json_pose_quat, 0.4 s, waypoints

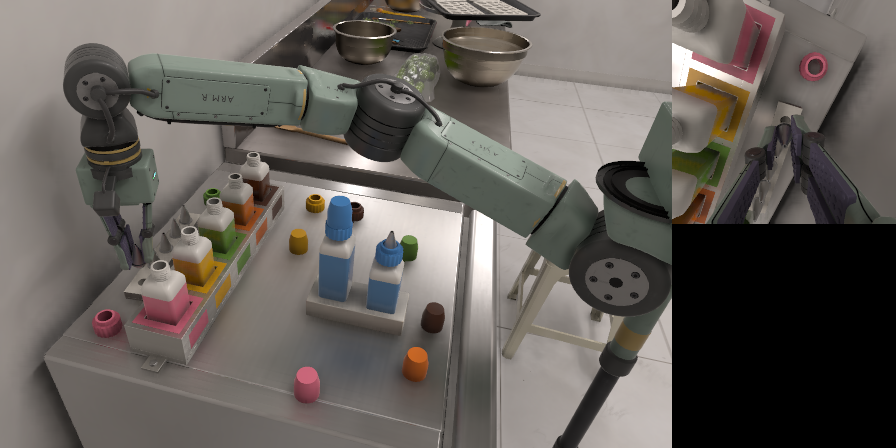R 865 111 76, 0 0 -100, 92 40 0, 15. Base. Camera 466 581 538, 19 -79 -58, -96 -26 5
{"arm": {"position": [0.865, 0.111, 0.076], "rotation": [0.000, -0.550, -0.835, -0.001], "gripper": 0.015}, "base": [0.000, 0.000, 0.000]}

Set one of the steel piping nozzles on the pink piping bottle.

{"arm": {"position": [0.820, 0.147, 0.163], "rotation": [0.001, -0.494, -0.870, 0.000], "gripper": 0.012}}
